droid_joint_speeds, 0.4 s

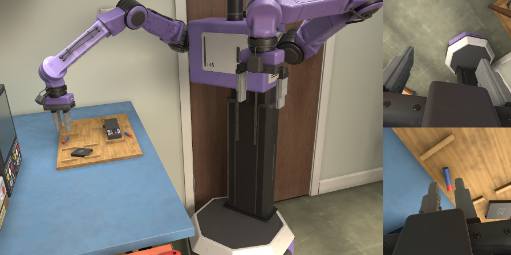R joints 120 0 -24 69 43 -67 140, 602 -378 65, 0 0 -100, -52 85 0, 24. L joints 152 52 35 99 -25 -103 61, 488 326 250, 0 0 -100, 0 -100 0, 94. Torso joints 696. Camera 1266 699 526, -74 -56 -38, -59 80 -4

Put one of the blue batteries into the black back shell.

[-0.11, 0.02, 0.02, -0.04, -0.01, 0.09, -0.04, 0.74, 0.00, 0.00, 0.00, 0.00, 0.00, 0.00, 0.00, 0.00, 0.000]
